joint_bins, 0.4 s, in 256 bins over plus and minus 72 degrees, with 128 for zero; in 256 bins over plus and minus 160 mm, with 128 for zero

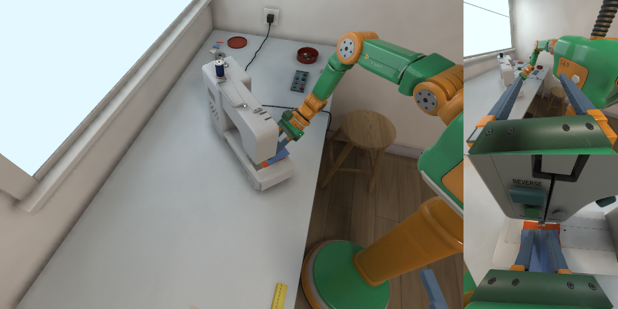R joints -11 87 -68 82 -104 -36 11, 276 -430 97, 72 5 -69, 7 -100 0, 25. L joints 54 50 -38 93 -29 90 -56, 281 64 454, -44 -89 -9, -89 42 20, 80. Torso joints 875. Camera 558 3 810, -19 -55 -81, -92 40 -5

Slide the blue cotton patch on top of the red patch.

130 122 129 121 125 124 129 81 128 128 128 127 128 128 128 255 128
